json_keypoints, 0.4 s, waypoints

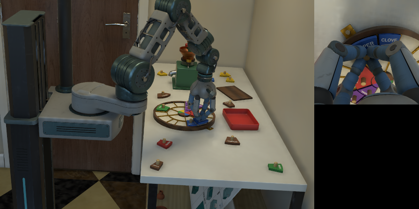R 488 175 47, 0 1 -100, -85 53 1, 7, tips 0 -13 156, 13 0 157, 0 13 157, -13 0 157. Base. Camera 261 -1421 783, 3 92 -40, 100 0 6
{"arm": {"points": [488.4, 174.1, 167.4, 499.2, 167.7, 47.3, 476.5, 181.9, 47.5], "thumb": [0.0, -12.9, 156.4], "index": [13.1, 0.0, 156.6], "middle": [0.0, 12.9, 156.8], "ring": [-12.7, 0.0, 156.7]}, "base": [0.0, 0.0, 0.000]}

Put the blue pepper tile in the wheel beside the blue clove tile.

{"arm": {"points": [488.4, 173.7, 158.0, 496.5, 169.2, 37.9, 479.6, 179.8, 38.0], "thumb": [0.0, -2.0, 150.3], "index": [-3.8, 0.0, 146.4], "middle": [0.0, -4.1, 146.6], "ring": [4.3, 0.0, 146.6]}, "base": [0.1, 0.0, 0.000]}
